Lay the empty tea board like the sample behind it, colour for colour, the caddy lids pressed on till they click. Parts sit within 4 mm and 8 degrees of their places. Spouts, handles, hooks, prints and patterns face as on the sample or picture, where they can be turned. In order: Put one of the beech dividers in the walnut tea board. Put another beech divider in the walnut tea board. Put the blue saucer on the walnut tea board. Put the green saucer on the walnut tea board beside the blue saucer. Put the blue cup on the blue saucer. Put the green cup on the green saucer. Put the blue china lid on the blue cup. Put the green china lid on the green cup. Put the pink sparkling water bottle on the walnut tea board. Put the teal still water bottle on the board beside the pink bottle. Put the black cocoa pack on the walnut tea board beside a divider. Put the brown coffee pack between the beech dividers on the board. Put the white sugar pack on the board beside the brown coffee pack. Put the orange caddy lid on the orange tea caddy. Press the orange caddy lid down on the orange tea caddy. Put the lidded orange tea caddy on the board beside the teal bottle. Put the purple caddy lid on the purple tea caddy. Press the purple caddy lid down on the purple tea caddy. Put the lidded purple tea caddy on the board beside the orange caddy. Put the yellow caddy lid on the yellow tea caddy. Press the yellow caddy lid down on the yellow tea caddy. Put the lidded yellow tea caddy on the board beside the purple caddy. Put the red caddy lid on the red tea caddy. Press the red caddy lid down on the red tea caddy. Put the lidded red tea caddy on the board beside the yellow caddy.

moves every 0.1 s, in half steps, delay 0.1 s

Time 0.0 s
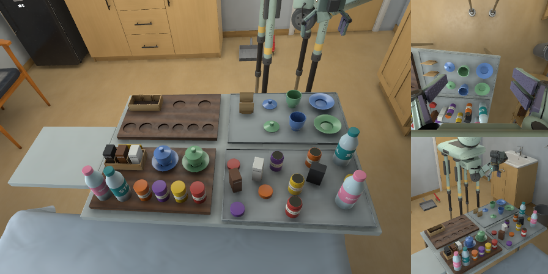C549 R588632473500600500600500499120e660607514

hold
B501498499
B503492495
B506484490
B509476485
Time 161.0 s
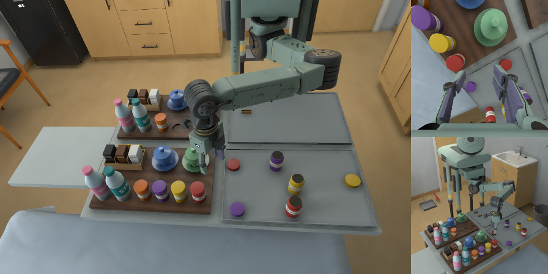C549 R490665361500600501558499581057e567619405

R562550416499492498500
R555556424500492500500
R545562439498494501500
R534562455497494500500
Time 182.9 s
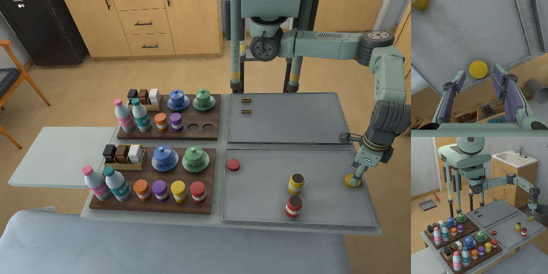C549 R596684362500600500556499583058e624633447

R500500500
R500502500
R500506500
R497514500
R497526500
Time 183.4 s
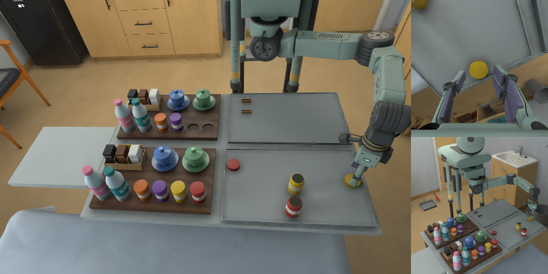C549 R596686362500600500556499583058e624634447

R497534500
R500530500
R500520500
hold
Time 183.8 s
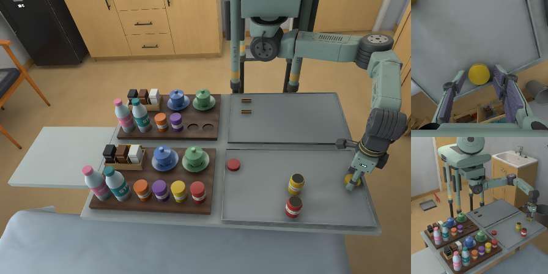C549 R596691362500600500556499583058e624637447

hold
R500500500
R500500500500500500471
hold
hold
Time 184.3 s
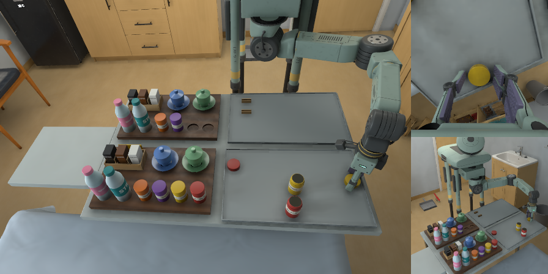C549 R596692362500600500556499583053e624637447

hold
hold
hold
hold
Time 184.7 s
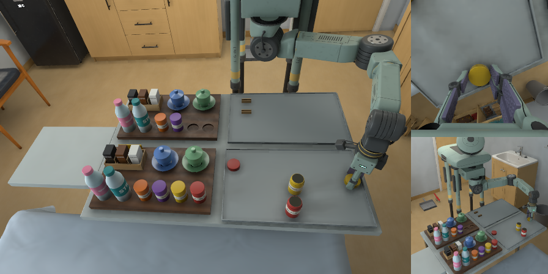C549 R596692362500600500556499583044e624637447

hold
R500494500
R500484500
R500462500
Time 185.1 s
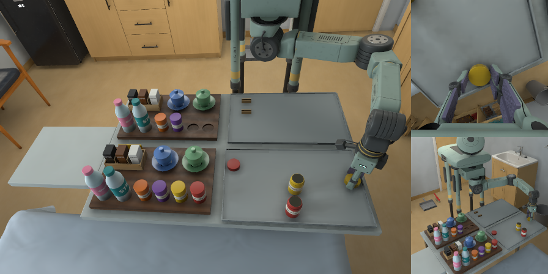C549 R596690362500600500556499583043e624636447

R500440500
R492432499
R476438498500498500500
R450454497500496500500
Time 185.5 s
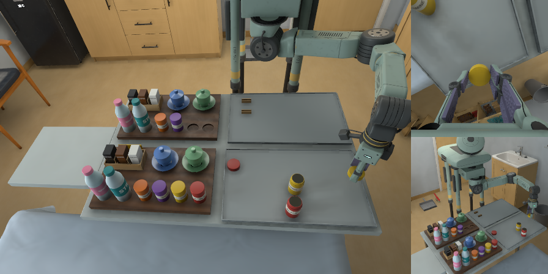C549 R593678362501600500555500583043e622630446

R422464493500494500500
R406470491500494500500
R398472491500494500500
R401472491500494500500
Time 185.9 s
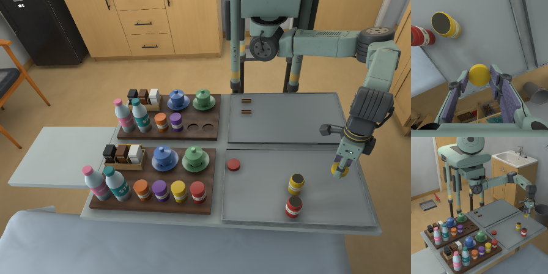C549 R575671360501600500551499586043e617625438

R400472490501494502500
R403474490500494503500
R417480492498494501500
R442498496500496500500
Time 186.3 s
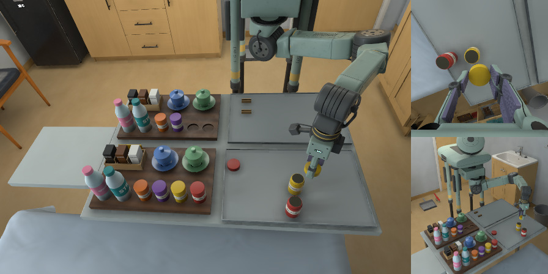C549 R555665358501600500548500588043e608621429

R463522498500498500500
R483538498
R496534498
R500522500
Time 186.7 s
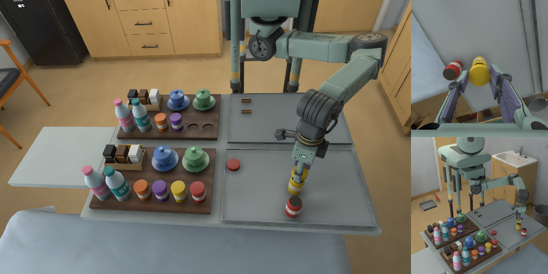C549 R550671358501600500547500588043e607623427

hold
R500504500
hold
hold
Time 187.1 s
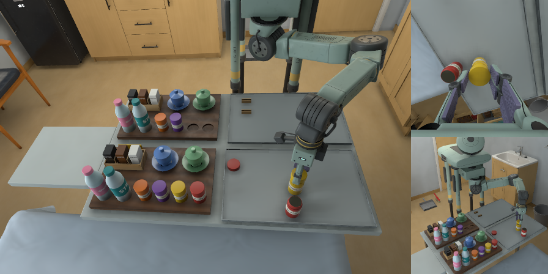C549 R550672358501600500547500588043e607624427

hold
R501506502
R501514502
R500522500
R500522500
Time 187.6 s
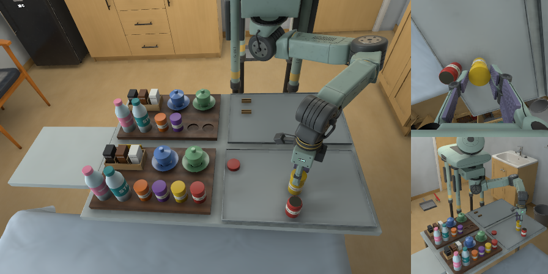C549 R550675358501600500547500588043e607625427

R500518500
R500514500500500500510
R500508500
hold
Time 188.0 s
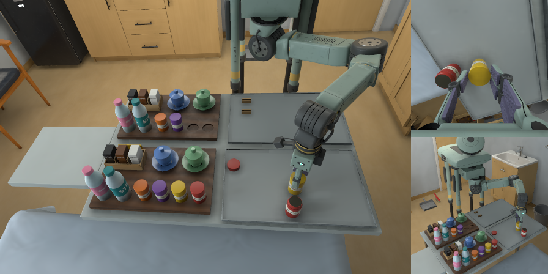C549 R550678358501600500547500588052e608627427

hold
hold
R500492500
R500484500
R500480500
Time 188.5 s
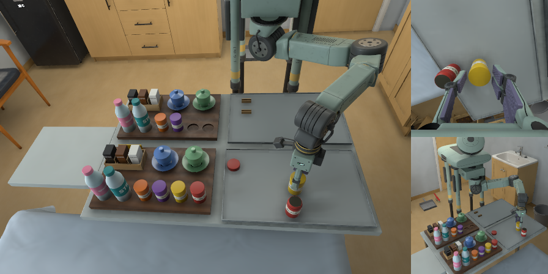C549 R550677358501600500547500588054e608626427

R500482500
hold
hold
R500500500
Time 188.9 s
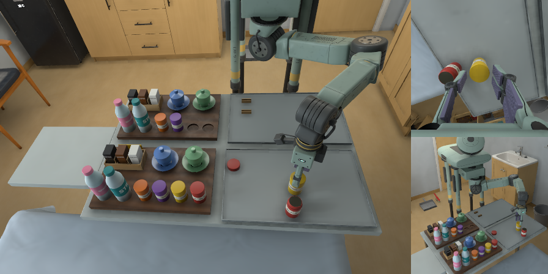C549 R550674358501600500547500588054e607625427

R500500500500500500467
hold
hold
hold
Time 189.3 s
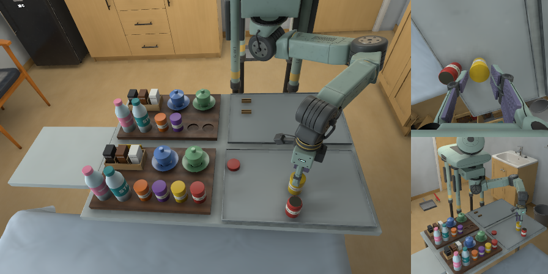C549 R550674358501600500547500588039e607625427

hold
hold
hold
hold
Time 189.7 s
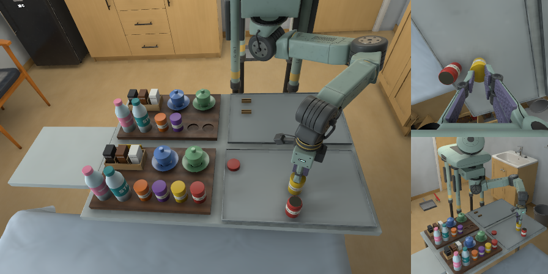C549 R550674358501600500547500588021e607625427

R500502500
R500508500
R500516500
R500520500
R500524500
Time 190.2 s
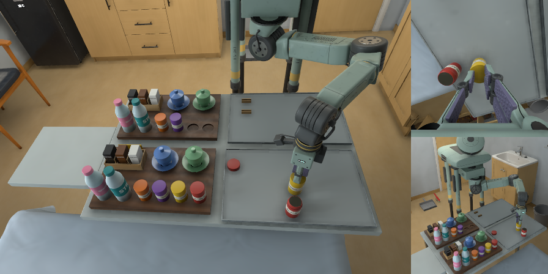C549 R550675358501600500547500588021e607625427

R500530500
R500532500
hold
R500526500
R500516500
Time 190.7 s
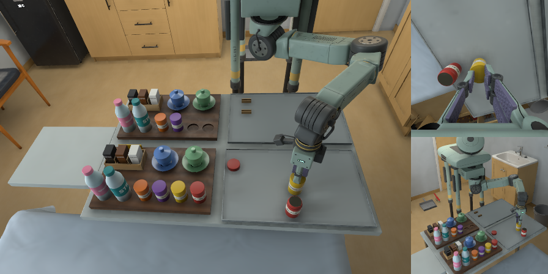C549 R550676358501600499547500588021e607626427

R500506500
R500496500
R500492500500500500537
R500492500
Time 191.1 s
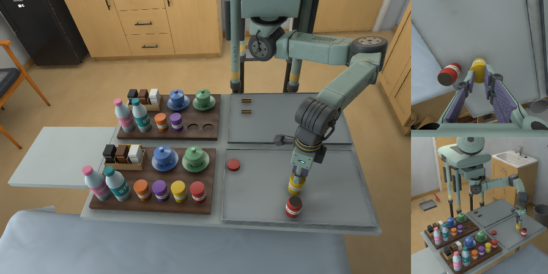C549 R550675358501600500547500588021e607625427

hold
hold
hold
hold
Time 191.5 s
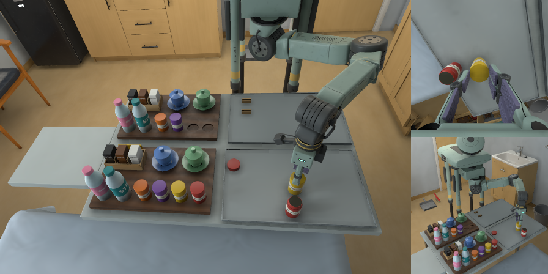C549 R550674358501600500547500588049e607625427

hold
hold
R500504500
R500514500
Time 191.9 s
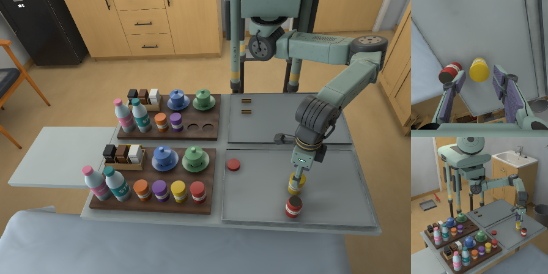C549 R550674358501600500547500588058e607625427

R500522500
R500520500
R500514500
hold
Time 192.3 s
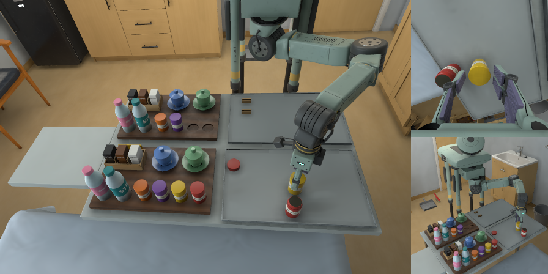C549 R550678358501600500547500588058e608627427

hold
R500502500500500500471
hold
hold
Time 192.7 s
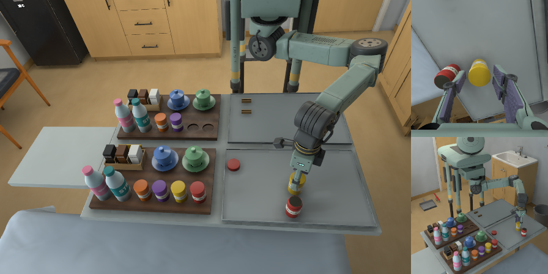C549 R550679358501600500547500588051e608627427

hold
hold
hold
R501498502
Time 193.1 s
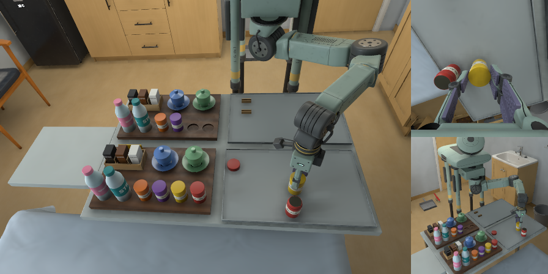C549 R550679358501600500547500588044e608627427

R501492502
R500484500
R500474500
R500468500
